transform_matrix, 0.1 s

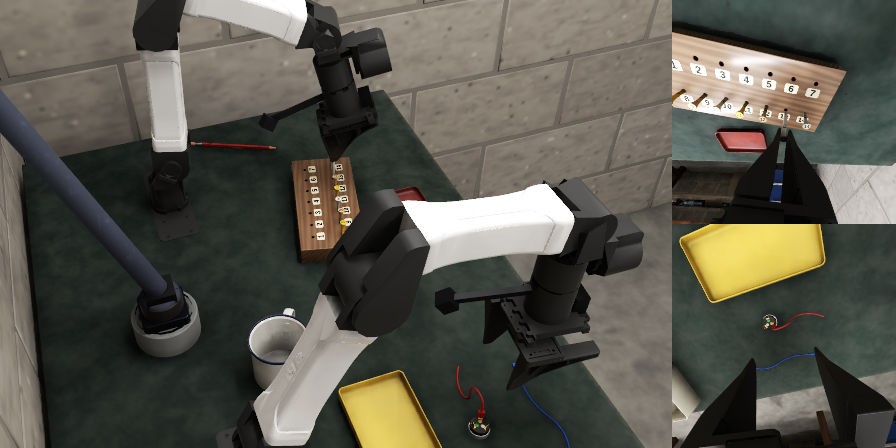R 398 -296 917, -6 -1 -100, 9 100 -2, 75. L 351 226 888, 23 -6 -97, 24 97 -1, 10. Camera -10 -807 1742, 24 69 -68, 94 -34 0
right matrix: -0.994 0.093 -0.057 0.398 0.094 0.996 -0.010 -0.296 0.056 -0.015 -0.998 0.917; gripper: 0.075
left matrix: -0.942 0.243 0.230 0.351 0.235 0.970 -0.063 0.226 -0.238 -0.005 -0.971 0.888; gripper: 0.010

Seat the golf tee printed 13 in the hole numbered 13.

right matrix: -0.994 0.092 -0.057 0.398 0.093 0.996 -0.010 -0.296 0.056 -0.015 -0.998 0.917
left matrix: -0.942 0.243 0.231 0.352 0.235 0.970 -0.063 0.226 -0.239 -0.005 -0.971 0.881; gripper: 0.006
